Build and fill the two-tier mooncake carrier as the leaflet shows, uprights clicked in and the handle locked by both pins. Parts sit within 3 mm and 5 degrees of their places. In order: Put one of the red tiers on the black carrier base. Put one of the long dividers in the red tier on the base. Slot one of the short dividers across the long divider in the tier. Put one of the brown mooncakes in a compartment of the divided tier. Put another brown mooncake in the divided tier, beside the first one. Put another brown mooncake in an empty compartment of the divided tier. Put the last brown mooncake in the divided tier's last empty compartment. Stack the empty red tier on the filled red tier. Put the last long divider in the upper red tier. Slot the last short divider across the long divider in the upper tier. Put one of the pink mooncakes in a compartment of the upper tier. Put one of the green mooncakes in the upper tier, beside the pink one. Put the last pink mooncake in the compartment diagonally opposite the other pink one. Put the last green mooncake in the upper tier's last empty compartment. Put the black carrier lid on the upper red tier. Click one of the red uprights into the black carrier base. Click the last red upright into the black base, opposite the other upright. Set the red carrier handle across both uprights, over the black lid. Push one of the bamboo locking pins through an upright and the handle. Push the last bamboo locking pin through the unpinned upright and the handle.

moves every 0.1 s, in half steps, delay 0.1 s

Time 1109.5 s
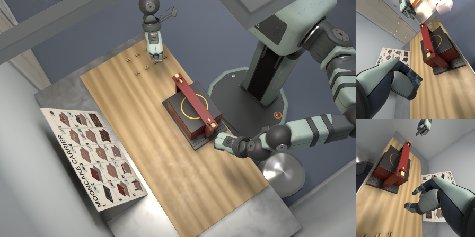C571 R481778410500600501509501400015t513520605i512559605m505537562r492534555e485719501 L537777323500600499587500450000t518463568i514460605m506463562r491466556e623720324

done
